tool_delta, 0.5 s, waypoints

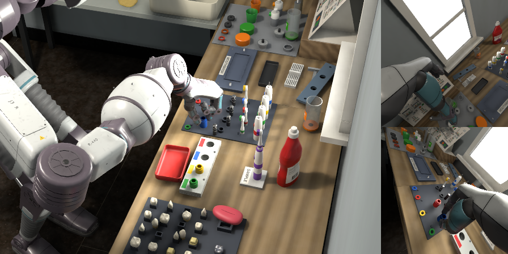R 18 1233 1357, -1 100 0, 92 1 39, 5, tips 22 39 152, 25 75 155, 9 54 86. L 239 951 1745, 0 100 0, -83 0 55, 119, tips 21 13 152, 30 -130 154, 6 -130 154. Camera 1269, -1 68 73, 100 2 0

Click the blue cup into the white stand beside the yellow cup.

R496498485500500500495t502515496i501484495m500500494 L500500500
